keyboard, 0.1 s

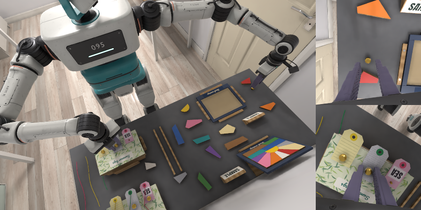R -252 702 176, 0 100 0, 69 0 72, 23. L 467 743 504, 0 100 0, -80 0 -60, 34. Base. Camera 1598, -8 88 47, 100 9 0

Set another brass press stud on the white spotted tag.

R> r4
